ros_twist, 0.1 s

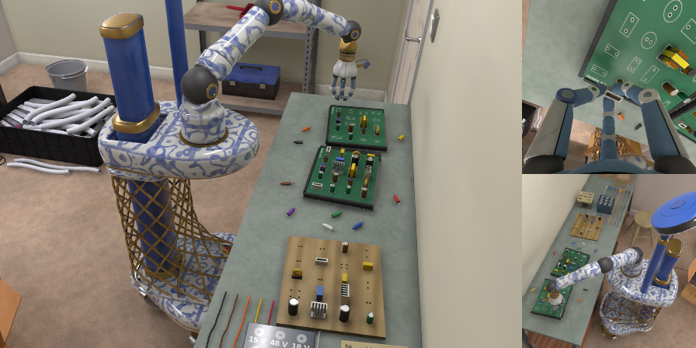R 469 420 96, -2 -2 -100, 6 -100 2, 11, tips 0 -14 146, 12 6 146, -12 6 146. Base. Camera 517 -1204 940, -17 78 -61, 98 22 0

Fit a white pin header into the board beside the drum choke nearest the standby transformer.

twist: {linear: {x: -0.012, y: 0.081, z: -0.094}, angular: {x: 0.00, y: 0.00, z: 0.00}}
gripper: {position: 0.000}
thumb: {thumb_x: 0.000, thumb_y: 0.000, thumb_z: 0.000}
index: {index_x: 0.000, index_y: 0.000, index_z: 0.000}
middle: {middle_x: 0.000, middle_y: 0.000, middle_z: 0.000}
cmd_vel: {linear: {x: 0.000, y: 0.000}, angular: {z: 0.00}}
